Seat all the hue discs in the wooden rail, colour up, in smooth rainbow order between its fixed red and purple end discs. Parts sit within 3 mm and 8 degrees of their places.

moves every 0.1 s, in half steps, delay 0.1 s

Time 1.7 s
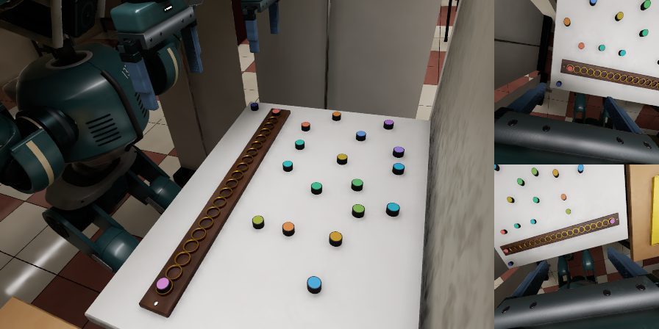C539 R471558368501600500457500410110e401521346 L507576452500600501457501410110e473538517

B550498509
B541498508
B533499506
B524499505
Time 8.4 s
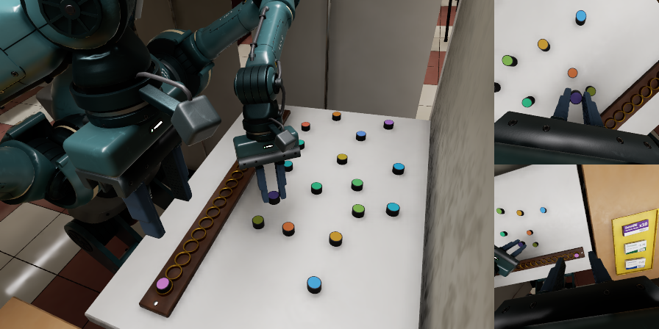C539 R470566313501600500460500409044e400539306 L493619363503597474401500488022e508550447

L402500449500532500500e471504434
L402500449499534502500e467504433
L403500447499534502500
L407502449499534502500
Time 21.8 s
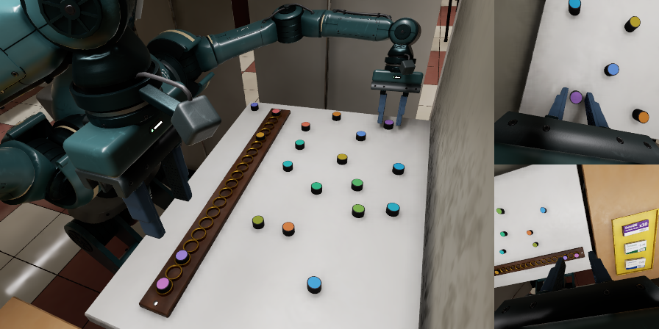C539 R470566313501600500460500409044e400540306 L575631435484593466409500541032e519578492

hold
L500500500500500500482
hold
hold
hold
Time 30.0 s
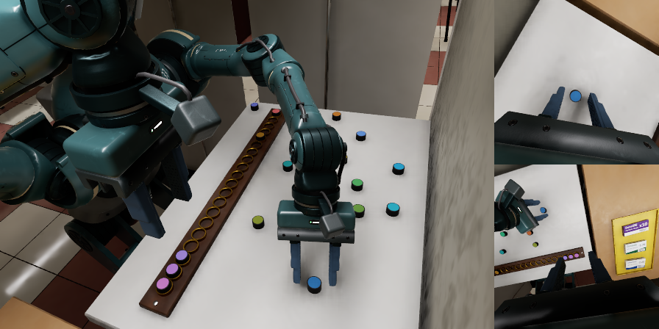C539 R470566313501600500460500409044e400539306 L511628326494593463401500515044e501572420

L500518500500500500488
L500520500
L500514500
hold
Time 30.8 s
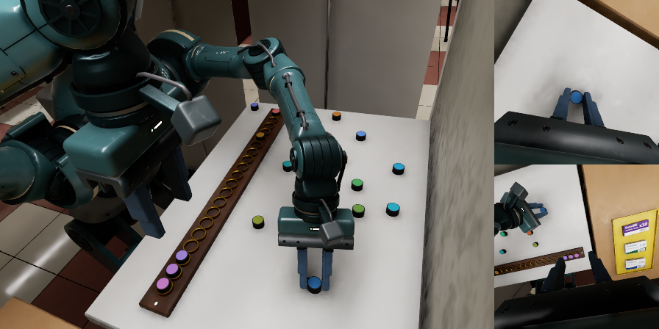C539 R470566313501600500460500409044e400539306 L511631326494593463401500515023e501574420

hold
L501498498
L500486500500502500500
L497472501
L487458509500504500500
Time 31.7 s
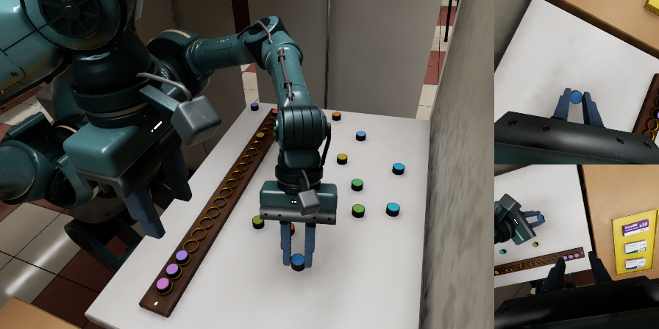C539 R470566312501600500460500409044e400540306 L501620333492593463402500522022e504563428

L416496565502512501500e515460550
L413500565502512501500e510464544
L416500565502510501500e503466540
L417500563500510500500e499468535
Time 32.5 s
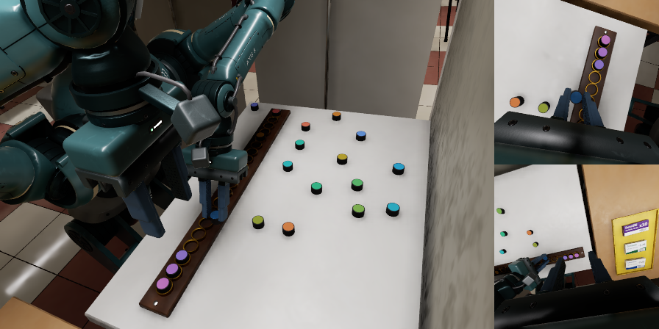C539 R470566313501600500460500409044e400539306 L466620360486593465407500537022e505548444

L469520523500508500500
L485518512
L495512504
hold
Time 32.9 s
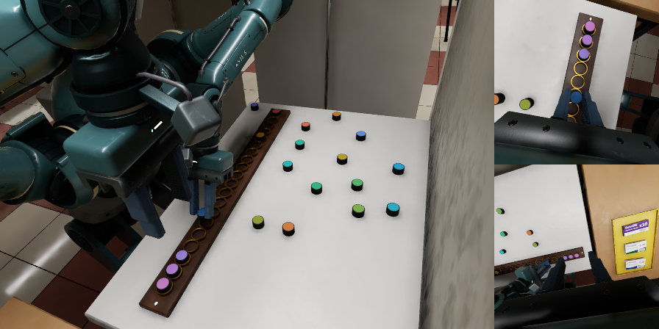C539 R470566313501600500460500409044e400540306 L462624363485593466409500541022e505548444

L501502498
hold
hold
L500506500
L501512503
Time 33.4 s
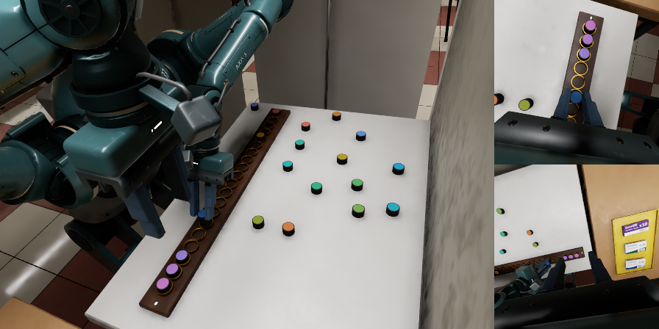C539 R470566313501600500460500409044e400540306 L462624363485593466409500541022e505548443

L501516503
L500516500
L500516500
L500512500
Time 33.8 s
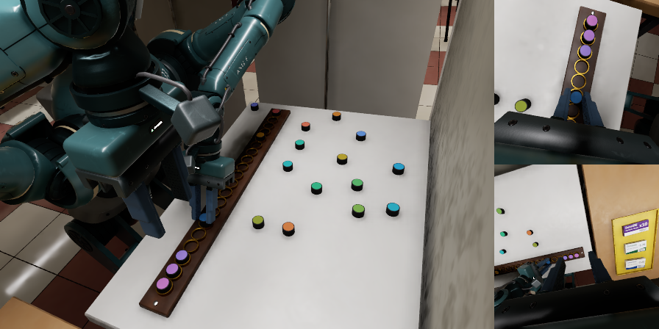C539 R470566312501600500460500409044e400540306 L462628363485593466409500541022e506549442

L500506500
hold
L500502500
hold
L500502500500500500510
hold
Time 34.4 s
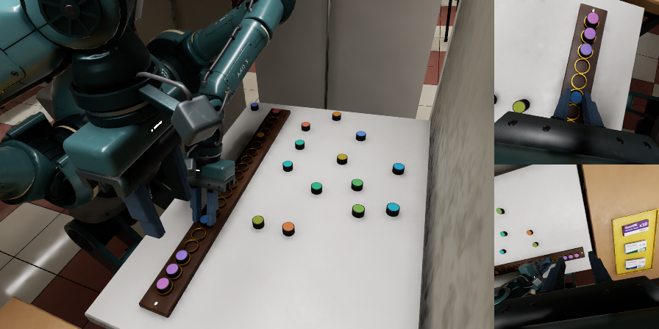C539 R470566313501600500460500409044e400540306 L462628363485593466409500541023e506550442

hold
hold
L500498500500500500512
L503486499503500499500e496490502
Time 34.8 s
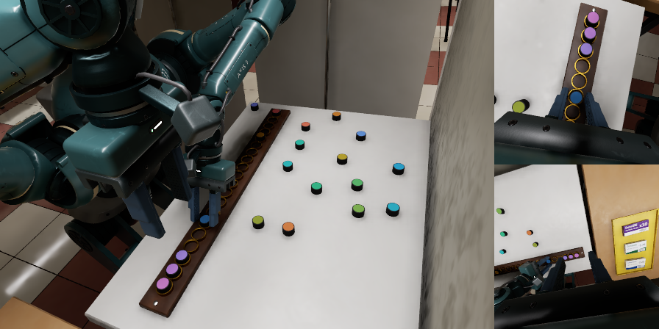C539 R470566313501600500460500409044e400540306 L462629363485593466409500541037e506550442

L510476499504500498500
L531474496509500497500
L555478492513500494500
L581484488516500494500
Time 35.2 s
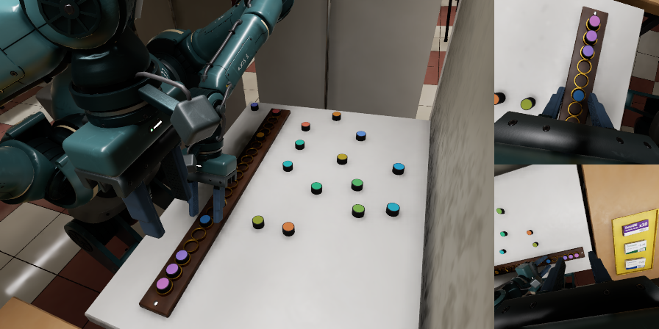C539 R470566313501600500460500409044e400539306 L467624362487595471409500540044e506549443

L597492486519500493500e504516491
L604498486522500492500e499516480
L601502487521500490500e497518472
L591508487521500490500e494520465
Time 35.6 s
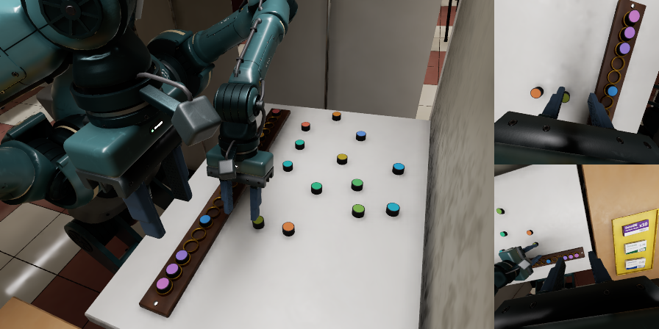C539 R470566312501600500460500409044e400540306 L487622359492598484409499541044e507554439

L580514490521500490500e490520460
L556522494517500492500
L532528495512500493500
L514522497506500494500
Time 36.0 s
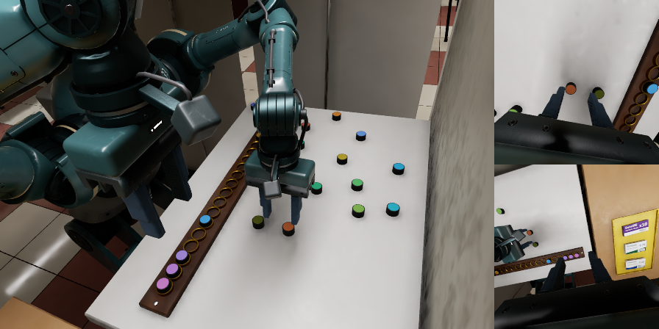C539 R470566312501600500460500409044e400539306 L502626358498600498409499541044e505558432

L506514499
hold
L500502500
hold
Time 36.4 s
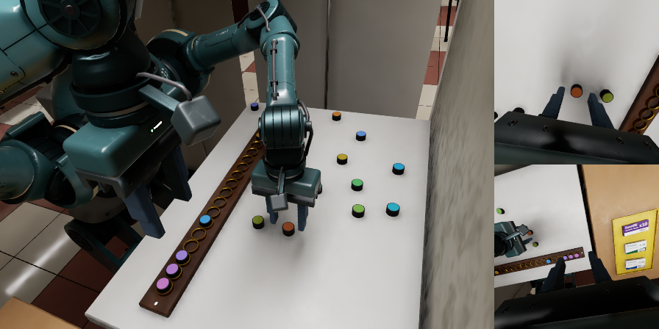C539 R470566312501600500460500409044e400539306 L503629357500600500409500541044e505559431

hold
L500510500500500500496
L500518500500500500488
L500518500
L500514500
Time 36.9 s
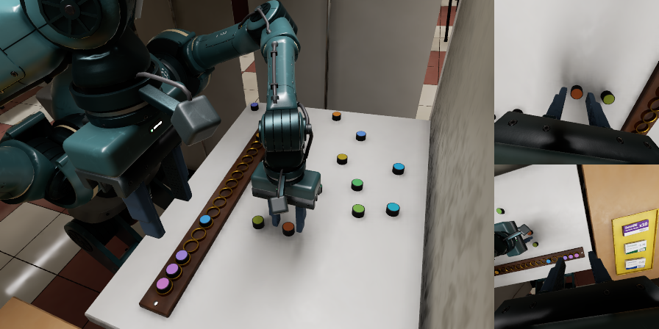C539 R470566312501600500460500409044e400539306 L504631357500600500409500541032e505560431

hold
hold
L500500500500500500483
hold
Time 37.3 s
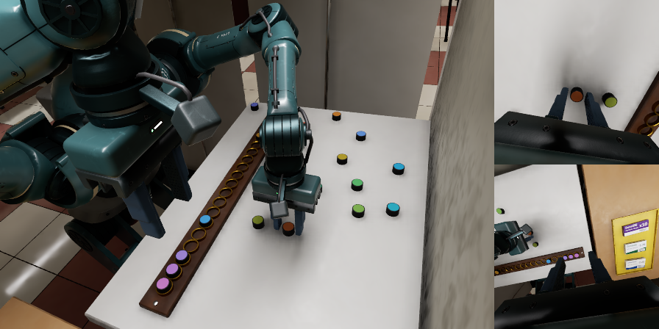C539 R470566313501600500460500409044e400539306 L503632357500600500409500541028e505561431

hold
hold
L500498500
L500486500
L499470502
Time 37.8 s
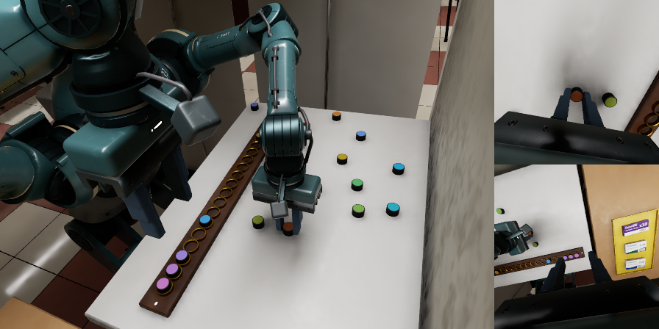C539 R470566312501600500460500409044e400539306 L503632357500600500409500541022e505561431

L499454516e497470519
L498448537e502460537
L496458569e514460566
L493472596e522462591
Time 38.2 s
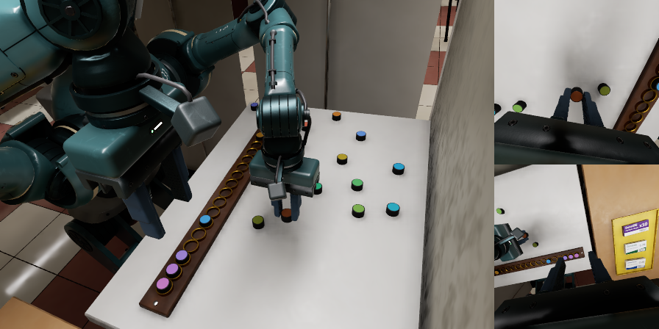C539 R470566312501600500460500409044e400540306 L503622363500600500409500541022e506553440

L494486608e522470600
L493496610e518478602
L492502612e512486603
L494502613e507490604
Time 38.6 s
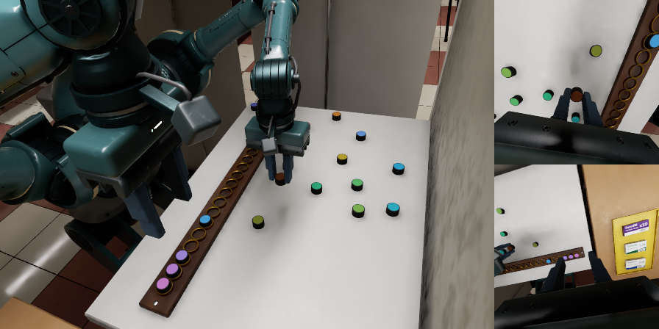C539 R470566312501600500460500409044e400540306 L502620386500600499409500541022e510548462

L496502614503500499500e501494605
L494500613e494500608
L494500613e488508614
L496502614e481516614
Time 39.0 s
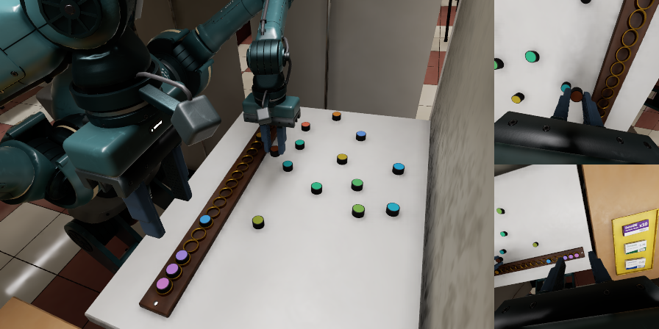C539 R470566312501600500460500409044e400540306 L500620410500600499409500541022e509548486

L496502614e474526619
L494502613e466536619
L493504603e462542607
L495508589e463544590
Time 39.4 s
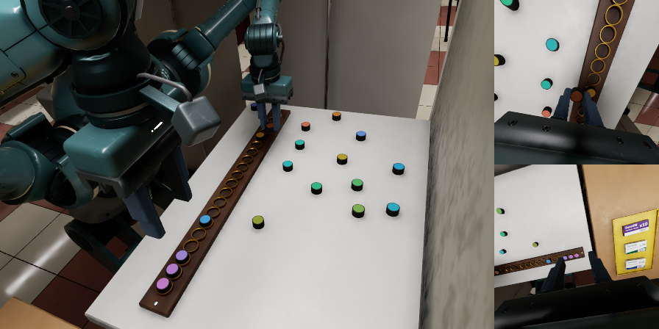C539 R470566313501600500460500409044e400540306 L499620434500600499409500541022e503555511

L498516565
L498522544
L499520521
L500512507
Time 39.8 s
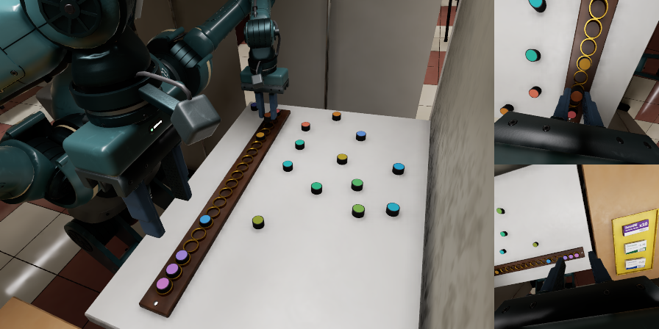C539 R470566313501600500460500409044e400539306 L498623446500600500409500541022e498562521

L502506501
hold
hold
hold
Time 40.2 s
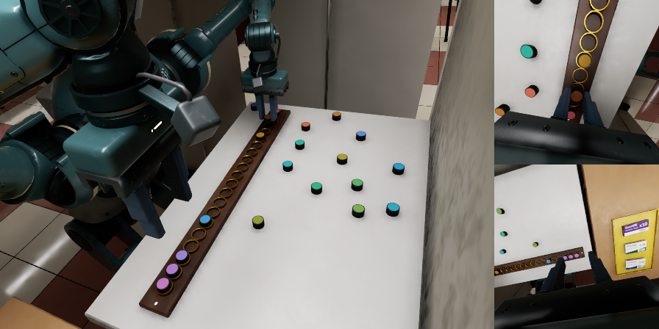C539 R470566312501600500460500409044e400539306 L498624446499600500409500541022e498563521

L500506500
L498512499
L498516499
L500516500
L500514500
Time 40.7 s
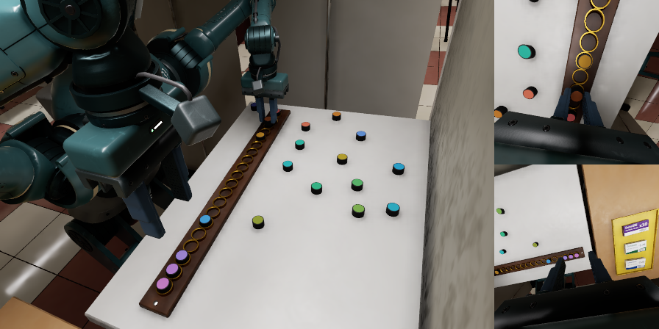C539 R470566312501600500460500409044e400539306 L498627446500600500409500541022e499564521

L500512500
hold
hold
hold
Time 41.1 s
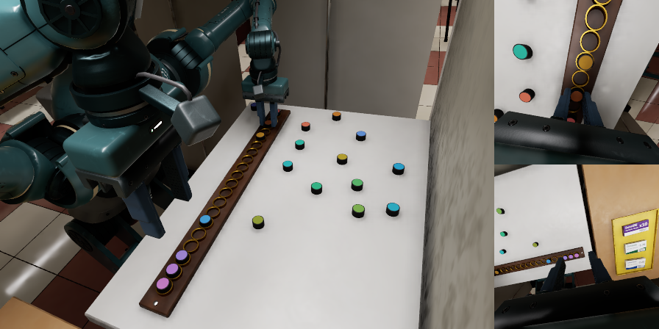C539 R470566313501600500460500409044e400539306 L498629446499600500409500541022e500564521

L500500500500500500510
hold
hold
hold
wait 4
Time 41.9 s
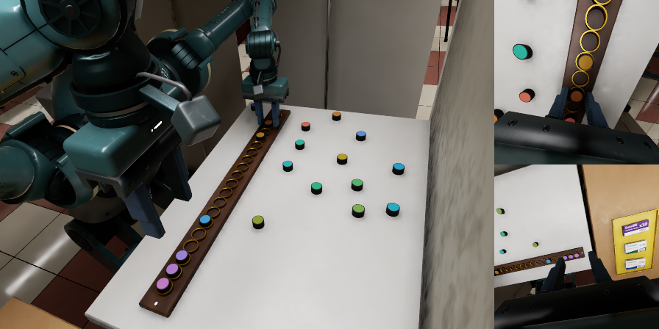C539 R470566313501600500460500409044e400539306 L498629446499600500409500541032e500564521

L502494501500500500512
L502484501
L513474499
L531470496
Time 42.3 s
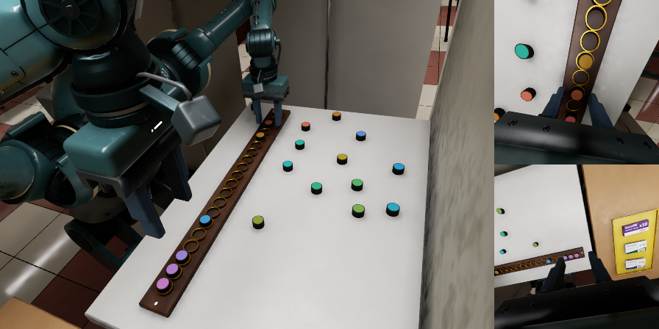C539 R470566313501600500460500409044e400539306 L498627446499600500409499541044e499563521

L554476494e502490494
L576486492e507488485
L584498492
L576510492
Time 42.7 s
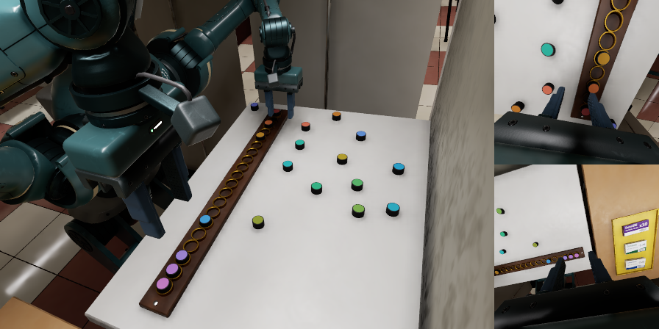C539 R470566312501600500460500409044e400539306 L512622445499600500409499541044e500562518

L558518495
L535524497
R500500500 L518524497
L508518498
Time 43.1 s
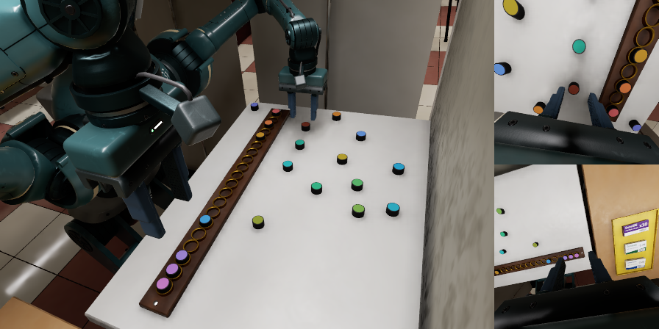C539 R470566313501600500460500409044e400539306 L522627444499600500409499541044e503563516

L503510499
hold
hold
hold
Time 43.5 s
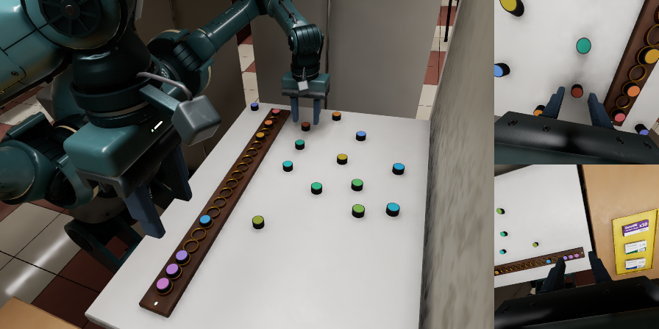C539 R470566312501600500460500409044e400539306 L523629444500600500409500541044e504564516

hold
L498508499500500500496
L498518499500500500488
L500518500
L500514500
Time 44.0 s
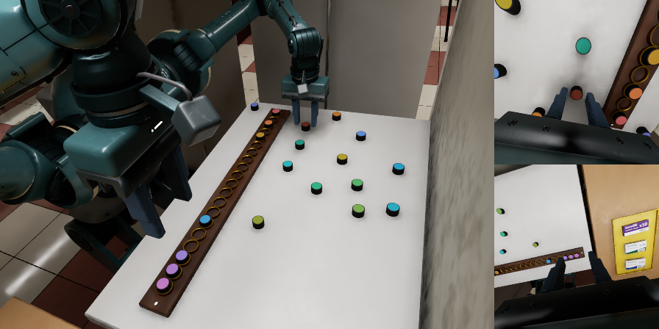C539 R470566312501600500460500409044e400539306 L523631444500600500409500541032e504565515

hold
hold
hold
L500500500500500500483
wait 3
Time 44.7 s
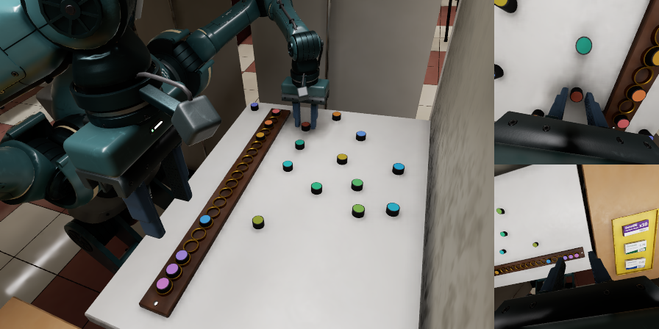C539 R470566312501600500460500409044e400539306 L523632444500600500409500541032e504565515

hold
hold
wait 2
L500492500
L500480500
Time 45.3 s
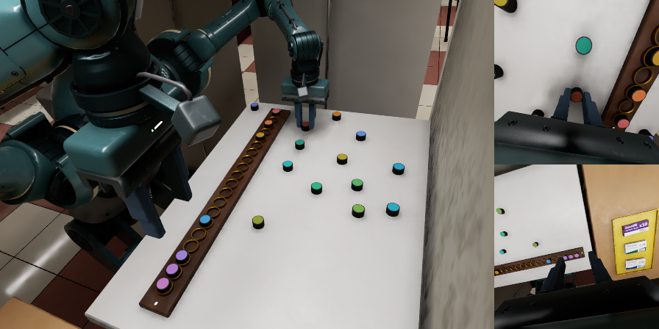C539 R470566312501600500460500409044e400539306 L523632444500600500409499541022e504565515

L495466504
L487454506e484482514
L465452513
L438462526
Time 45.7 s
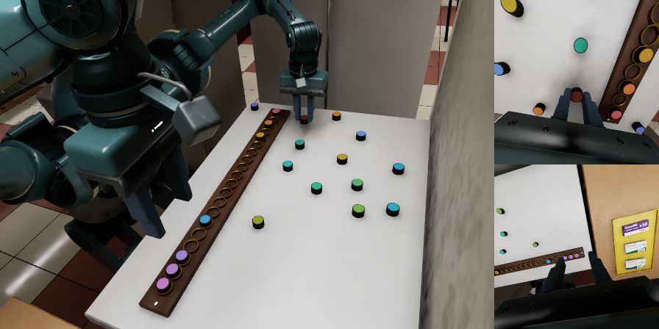C539 R470566313501600500460500409044e400539306 L521624445500600500409500541022e501562518

L425480535
L426498533
L439510525
L458520518
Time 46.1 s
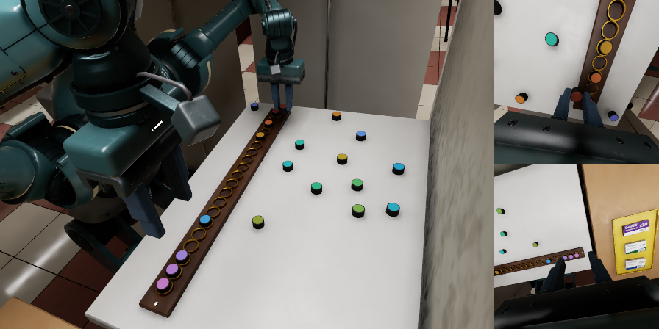C539 R470566313501600500460500409044e400539306 L506621451500600500409500541022e495567526

L476520511
L491516503
L499510502e497496501
L500504500
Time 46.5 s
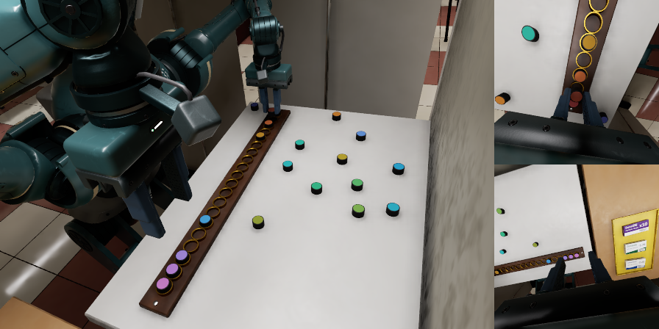C539 R470566312501600500460500409044e400539306 L501624453499600500409499541022e494568528

hold
hold
hold
L500506500
L500512500
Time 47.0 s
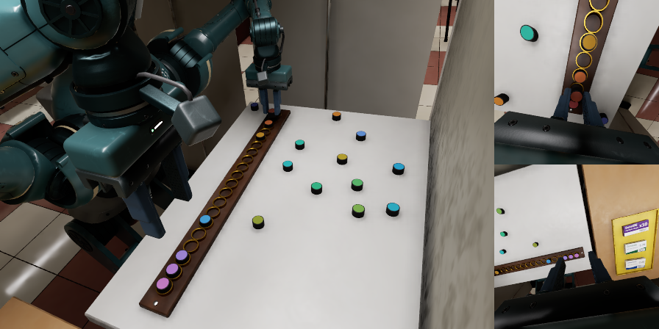C539 R470566312501600500460500409044e400539306 L501624453500600500409500541022e494568528

L500516500
L500518500
L500516500
L500510500
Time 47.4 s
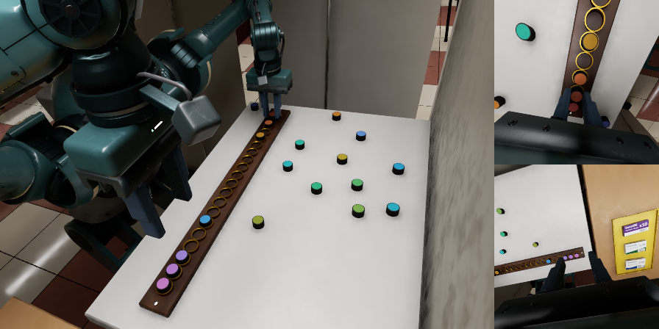C539 R470566312501600500460500409044e400539306 L501628453499600500409499541022e494569528

L500506500
hold
hold
L500500500500500500510
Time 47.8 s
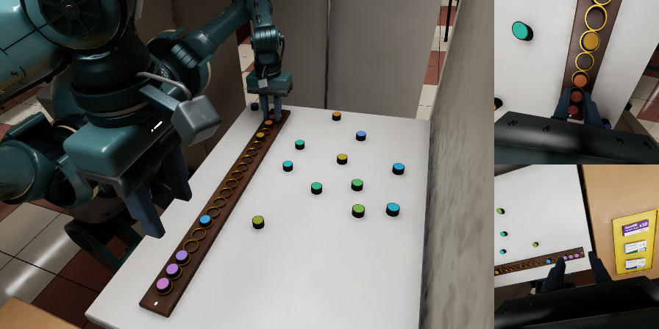C539 R470566312501600500460500409044e400539306 L501629453499600500409500541022e495570528

hold
hold
hold
L503494499500500500512
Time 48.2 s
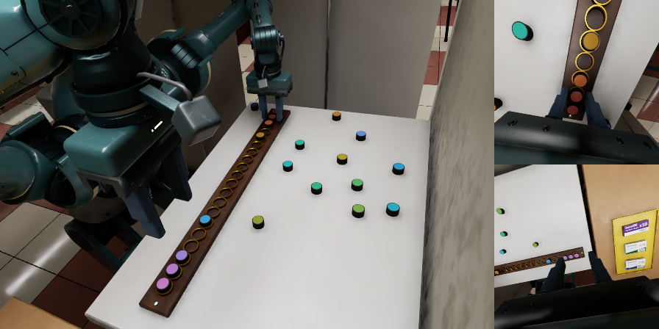C539 R470566312501600500460500409044e400539306 L501629453499600500409500541032e495570528

L504480500
L519472500
L546472499
L572480499
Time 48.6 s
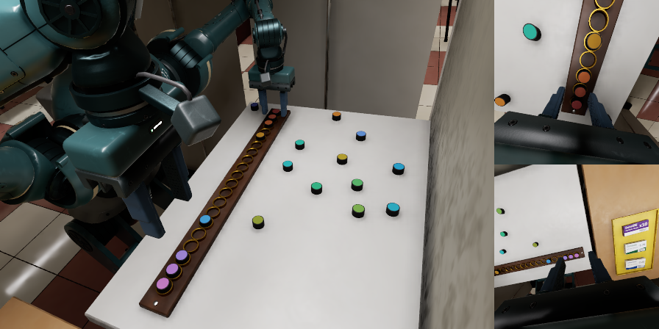C539 R470566313501600500460500409044e400539306 L506624453500600500409500541044e495568527

L595488500
L607496500e521486475
L613500499e524478466
L605502499
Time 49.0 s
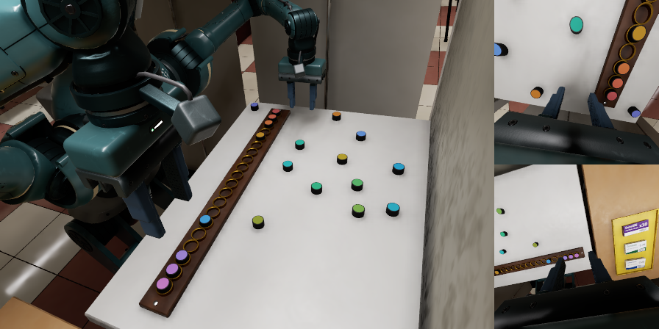C539 R470566313501600500460500409044e400539306 L528623453499600500409499541044e499565522

L595508500
L575516498
L549526498
L527526498
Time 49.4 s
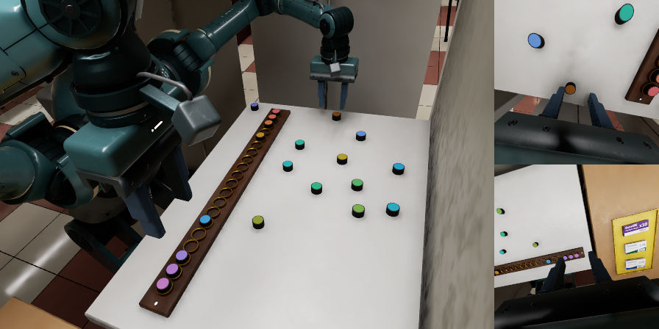C539 R470566312501600500460500409044e400539306 L544626452499600500409499541044e504565515

L510518499
L503510499
hold
hold
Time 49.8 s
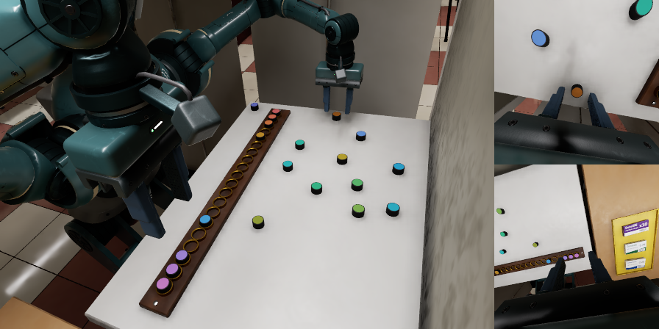C539 R470566312501600500460500409044e400539306 L546629452500600500409500541044e505566515

hold
L498510499500500500496
L497518501500500500488
L499518502
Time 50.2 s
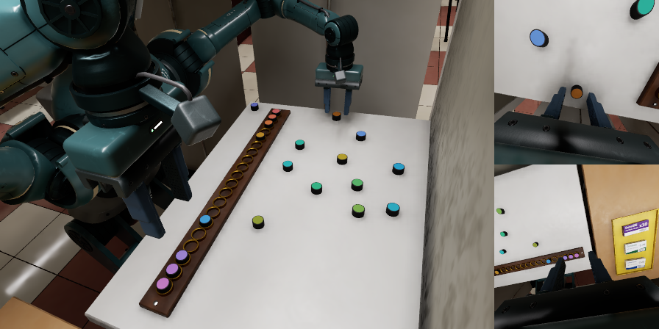C539 R470566312501600500460500409044e400539306 L545631452500600500409499541032e505567515

L500512500
L501508498
hold
L500500500
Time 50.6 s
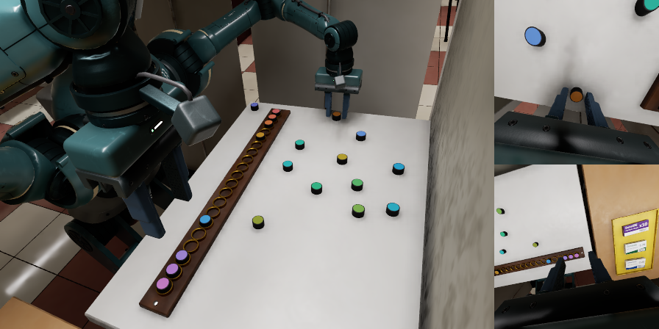C539 R470566312501600500460500409044e400539306 L545632452500600500409500541032e505567515

L500498500500500500483
hold
L500500500
hold
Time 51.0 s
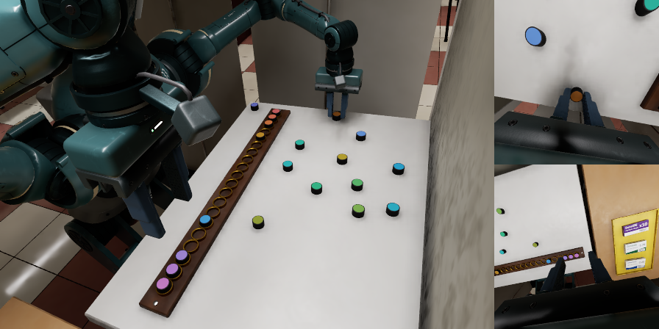C539 R470566312501600500460500409044e400539306 L545632452500600500409500541023e505567515

L500498500
L500486500
L497472501e494486501
L483456496e490480505
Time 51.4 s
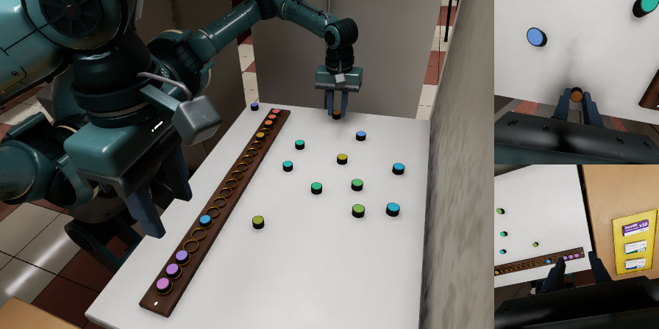C539 R470566313501600500460500409044e400539306 L545629452500600500409500541022e505566515

L466448490
L437458483
L411472479
L398486474
